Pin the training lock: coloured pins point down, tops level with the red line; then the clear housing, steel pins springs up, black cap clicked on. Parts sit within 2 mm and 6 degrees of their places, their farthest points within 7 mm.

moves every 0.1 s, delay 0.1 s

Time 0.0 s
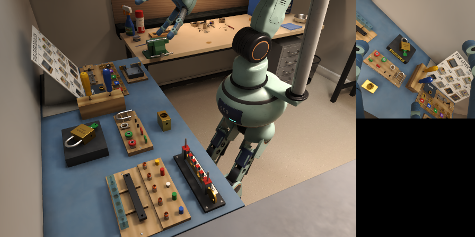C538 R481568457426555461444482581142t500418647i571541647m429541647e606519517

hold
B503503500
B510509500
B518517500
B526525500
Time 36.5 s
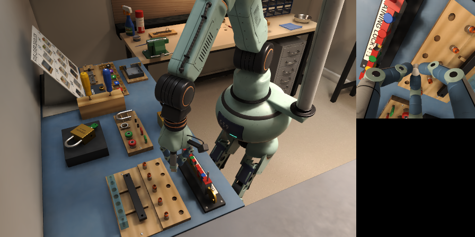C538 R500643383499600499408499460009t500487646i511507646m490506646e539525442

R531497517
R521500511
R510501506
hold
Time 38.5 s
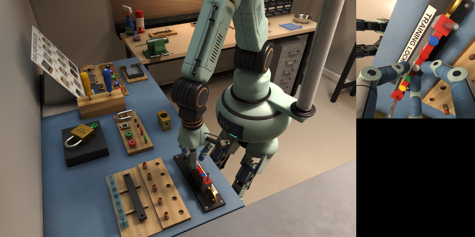C538 R512652389509600503409510460018t500482646i515509646m486508647e538527439

hold
Rt500499500
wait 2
R500491500
R498481499
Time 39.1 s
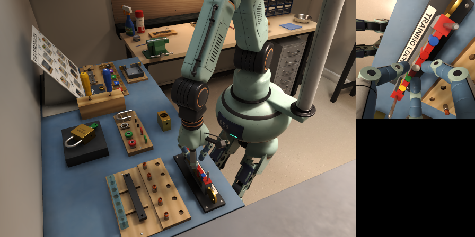C538 R512650389509600503409510460021t500481646i516509646m484509647e538526440

R490474495
R478473490t500494500i506503500m495503500
R465482483500500501500t500488500i511506500m490506500
R455494478499500502500
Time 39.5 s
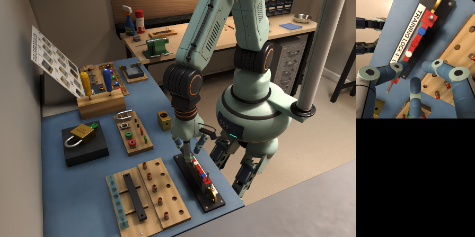C538 R503640385509600503409509460031t500475646i520511646m480512647e537526441

R451500476499500503500
R451501476499500503500
R451501476499500503500
R451503476499500503500
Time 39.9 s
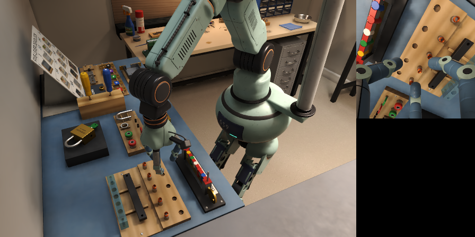C538 R481640374506600502409506460045t500469646i527515646m474515647e526536432

R452508477499500503500
R453514477499499503500
R455520478499499503500
R460523480499500503500
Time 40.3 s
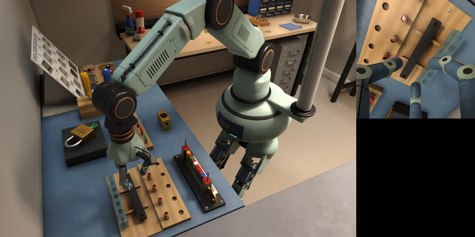C538 R461646364502600501409503459045t500469646i527515646m474515647e515552424

R470520485
R480514490499500502500
R490506495
hold
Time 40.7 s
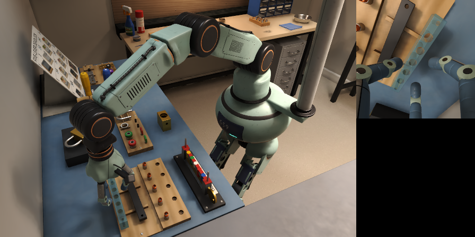C538 R452652359500600500409501459045t500469646i527515646m474515647e509564420

hold
R501501500
hold
R500505500
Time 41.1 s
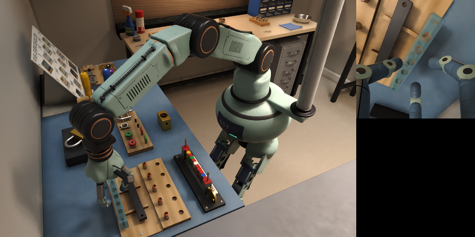C538 R452652359500600500409500459045t500469646i527515646m474515647e509564420

R500510500
R501515501
R501517501
R501515501
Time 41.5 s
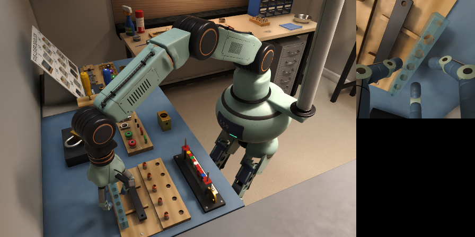C538 R452657360500600500409500459045t500469646i527515646m474515647e509565419

R500512500
R500507500
hold
hold
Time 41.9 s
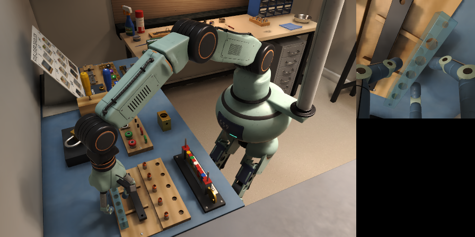C538 R452661360500600500409500459045t500469646i527515646m474515647e508567419

Rt500505500i495498500m505497500
Rt500511500i490494500m510494500
Rt500501500i498499500m502499500
Rt500504498i494496497m507496497
Rt500505498i494496497m507496497
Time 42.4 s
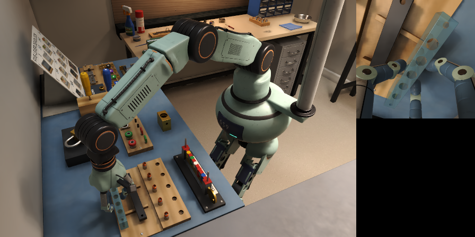C538 R452661360500600500409500459033t500474647i521512647m479512647e508567419

Rt500507498i492496497m508495497
R500499500m505496498
R500492500t500506498i496497499
R500483500i498496499
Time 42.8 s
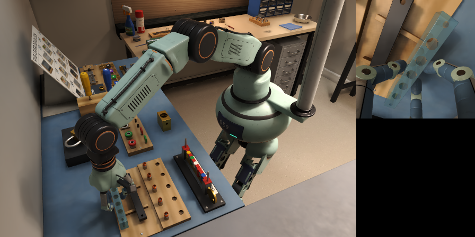C538 R452661360500600500409500459025t500476646i516511645m484511645e508566419

R502469501
R505458502
R514455506i499496499m502495499
R524461512
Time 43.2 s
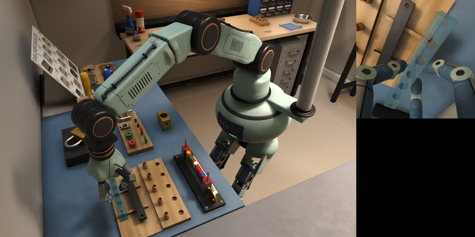C538 R454646360500600500409500459025t500476646i516510645m484511645e512557422

R534471517501500499500
R541483520
R544493521501500498500
R546498521
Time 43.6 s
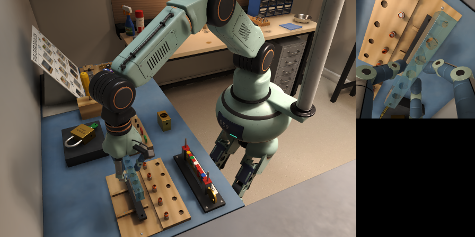C538 R469636368500600500409500459026t500476646i517510645m484510646e523540430

R545500521
R546499522501500498500
R546499522
R545500521
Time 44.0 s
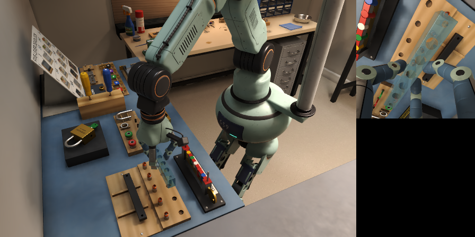C538 R488636378502600501409502459026t500476646i517510645m484510646e534528439

R544500521
R541500520501500498500t500507498i500496500m501495499
R531499515
R520499510
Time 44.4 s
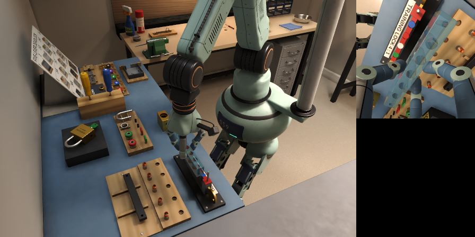C538 R505636386503600501409503459026t500476646i517510645m484510646e541523445

R510500504
hold
R500500500500500499500
hold
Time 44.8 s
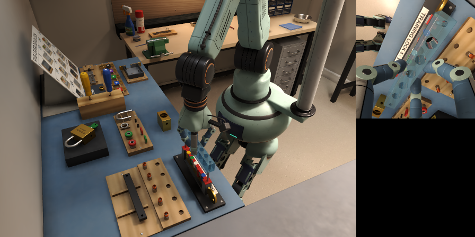C538 R511636388503600502409504459026t500476646i517510646m484510646e544521448

hold
R499502499499501501500
R498505499498501502500
R499506500
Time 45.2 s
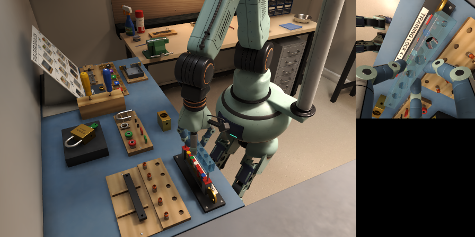C538 R510636388503600501409503460026t500476646i517510646m484510646e544521447

R499507500
R499510500
R500513500
R500515500
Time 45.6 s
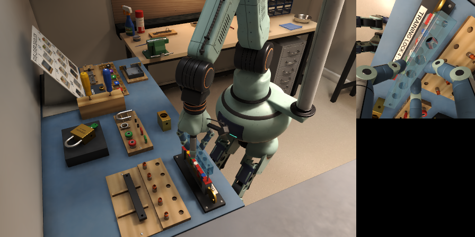C538 R510640388502600500408502460026t500476647i517510646m483510646e542522446

R500515500
R499514500
R499511500
R500507500
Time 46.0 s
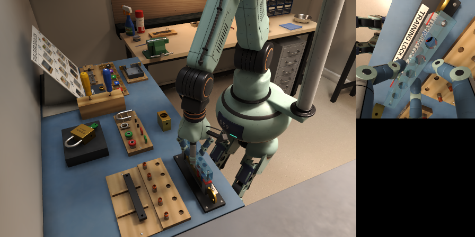C538 R510647388503600500408502460026t500476647i517509646m484509646e540524442

hold
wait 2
Rt500504498i500498499m500498499
Rt500499500i500499500m500499500
Rt500498500i502501500m498501500
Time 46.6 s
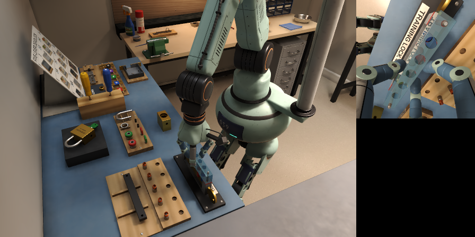C538 R510648388502600500408502460026t500475647i517510645m483510646e540524442

R500500500t500496500i504502500m496502500
Rt500494499i508505500m491505500
Rt500495500i507504501
Rt500499500i505503501m494503501
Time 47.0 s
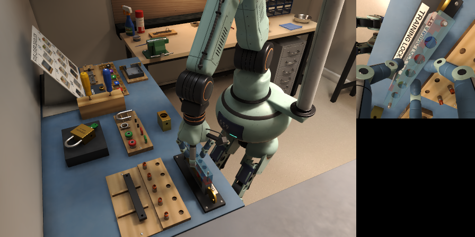C538 R510648388502600500408502460038t500469646i522513646m478513646e540524442

Ri503502501
R500498500500500501500
R499494500500500502500
R499488500500499502500
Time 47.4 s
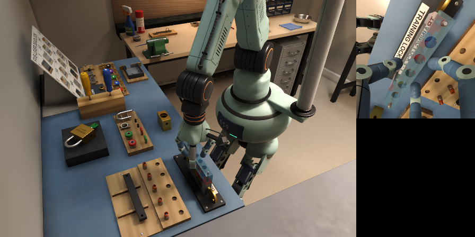C538 R510647388501600500408501460044t500469647i526515647m474515647e541524443

R500482500
R497483501t500505500i496498500m504498500
R490491502500499500500
R479498504500497500500t500505500i495497500m505498500
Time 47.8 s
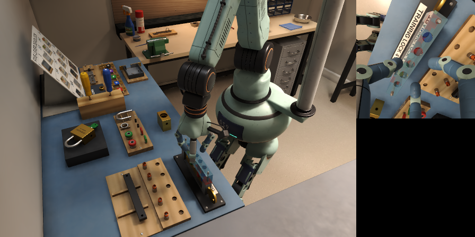C538 R509641388500600500409500459043t500471647i526515647m474514647e543522446

R466500506500494500500t500505500i495497500m505498500
R458501507500493500500t500503499i496498499m504498499
R455503508501492500500t500506498i492496497m508495497
R455508508500492501500t500502499i498499499m502498499
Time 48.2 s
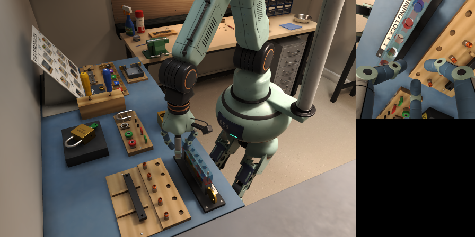C538 R496641390500600500412500452030t500477646i520511647m480512646e538524445

R457515507500493501500t500504499i495497498m504497498
R461522507500494501500t500498502i503501502m497502502
R466528506500494501500
R474527505500496501500t500498501
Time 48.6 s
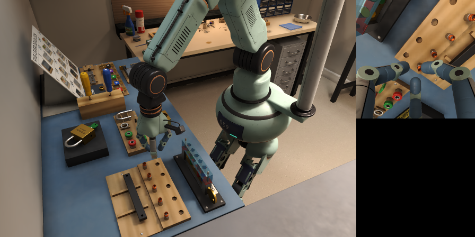C538 R476648394500600500418500442023t500479646i517510646m483510646e524533440

R483520503500497501500t500499500
R491512502
hold
hold
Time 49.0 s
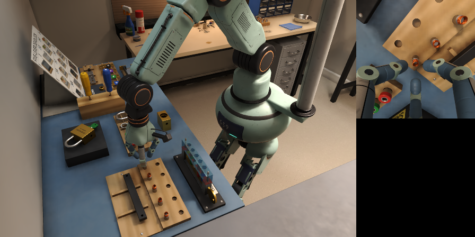C538 R469656395500600500421500439027t500478647i519511647m481511647e520537438

hold
hold
R501506500t500502500i499500500m501499500
R501512500t500504499i495497498m505497498
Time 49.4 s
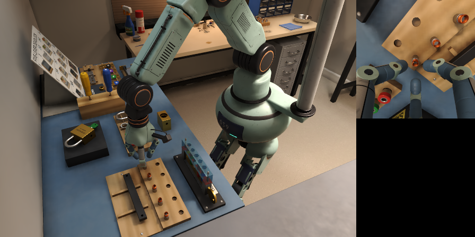C538 R469656395500600500421500439028t500478647i519511647m481511647e520537438

R501515500t500503500i497499500m503498500
R501513500t500503499i496498498m504498498
R501508500t500499500i501501500m499501500
R500503500t500500501i501500501m499500501
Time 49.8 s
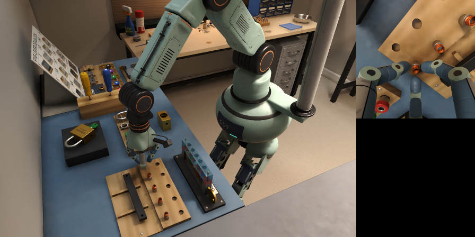C538 R470662395500600500421500439019t500482646i515509646m485509646e518539437

hold
Rt500504500i497498501m503498501
Rt500506500i495498500m505498500
Rt500506500i495497500m505497500
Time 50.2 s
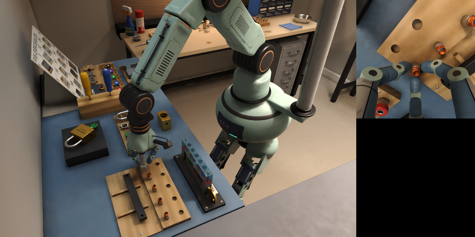C538 R470662395500600500421500439018t500483647i515508647m485508647e518539437

Rt500505500i495497500m505497500
Rt500506500i495497500m505497500
Rt500501499i498499499m502499499
Rt500504497i494497496m505497496
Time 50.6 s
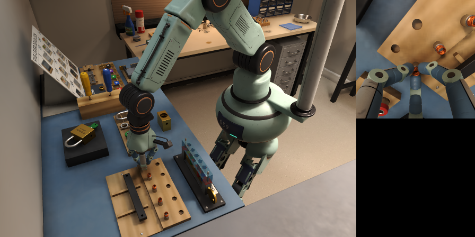C538 R470662395500600500421500439008t500488648i511506648m489506648e518539437

Rt500507496i490494494m509494494
R500499500i491495495m509495495
R500491500
R501481500
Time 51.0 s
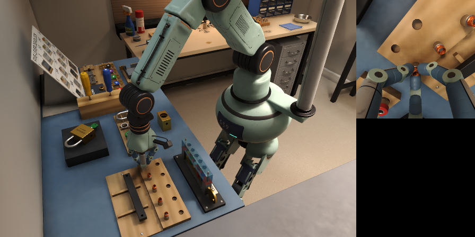C538 R470662395500600500421500439007t500489647i510506647m490506646e518539437

R504466500
R509456501
R520455504
R532460506
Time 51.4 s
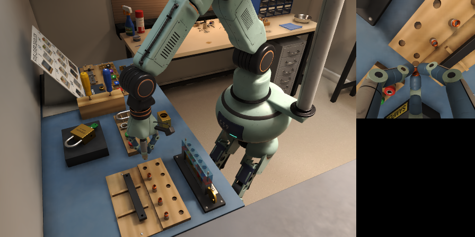C538 R474644396499600500421499439007t500489647i510506647m490506646e527530443

R542473506
R550484507
R553494508
R549499507
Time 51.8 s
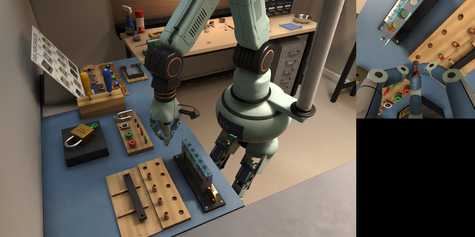C538 R491636399499600500421499439007t500489647i510506647m490506646e538522450

R539500506
R525500504
R512501502
hold
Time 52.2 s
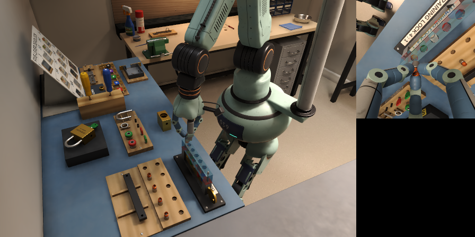C538 R506636401499600500421499439007t500489647i510506647m490506646e547518455

R500500499500500499500
hold
R500501500
R501505500
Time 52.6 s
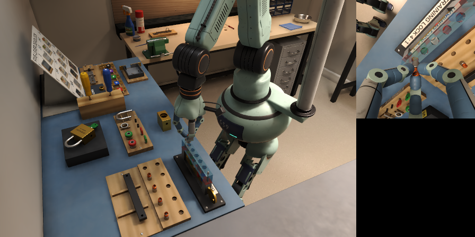C538 R506636401500600500421500439007t500489647i510506647m490506646e547518455

R502510500
R501511500
R500510500
R500511500
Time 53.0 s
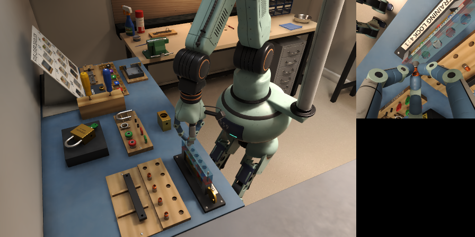C538 R507640401500600500421500439007t500489647i510506647m490506646e545518454

R500511500t500505498i494496497m506497497
R500507500t500502499i498499499m502499499
R500502500t500499500i501501500m499501500
Rt500497500i503502500m497502500
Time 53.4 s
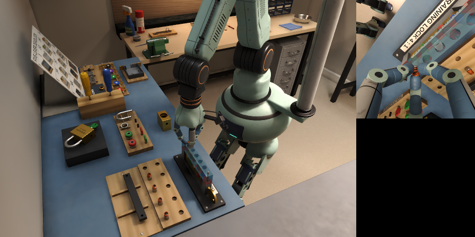C538 R507643401500600500421500439009t500488647i511507647m489506647e544520451

Rt500495500i504502500m496502500
Rt500494500i505502500m495503500
Rm497502500
Ri502501500
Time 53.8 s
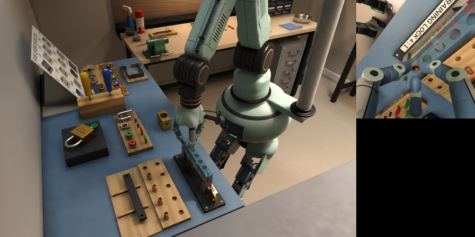C538 R507643401500600500421500439019t500483647i515509647m485509647e544520451

hold
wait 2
R496494498500501500500t500497500i503502500m497502500
R489489494500502500500
R474492486500506500500t500497500
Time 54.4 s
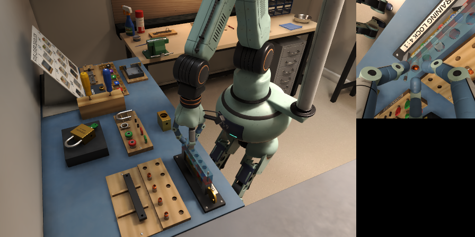C538 R506642401500600500420500439022t500481647i517509647m483510647e544520452

R460499479500509500500
R453507475500510500500
R453514475500510500500
R459525478500509500500
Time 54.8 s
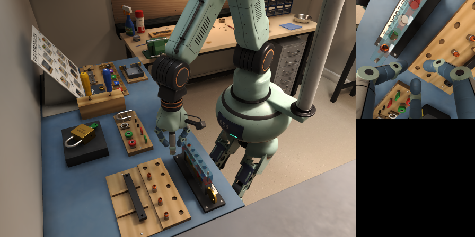C538 R489642391500600500413500450028t500478647i519511647m481511647e532528442

R466533482500507501500
R477530488499505501500
R485522492499504501500
R494511497
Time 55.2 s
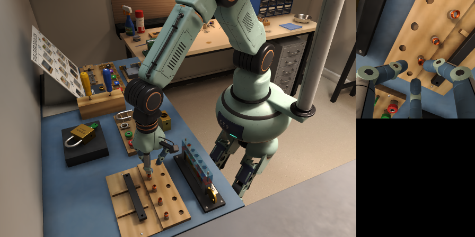C538 R477653385501600500409501459028t500478647i519511647m481511647e523537434

R498504499
hold
hold
R501506500t500502500i499499500m501499500
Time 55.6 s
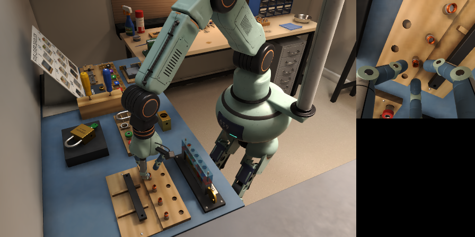C538 R475656384500600500408500460028t500478647i519511647m481511647e522539433

R501511500t500504499i495497498m505497498
R500514500t500503500i497498500m503498500
R500513500t500503499i496498499m504498499
R500508500t500499500i501500500m499501500
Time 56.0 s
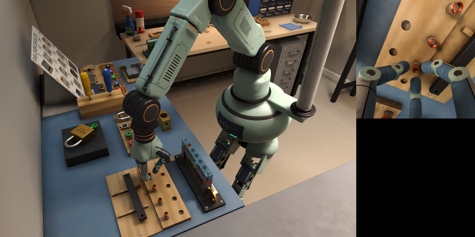C538 R475661384500600500408500460020t500481646i516509646m485509646e520541431

Rt500500501i501500500m499500500
Rt500500501m499500501
Rt500505500i497498501m503498501
Rt500506499
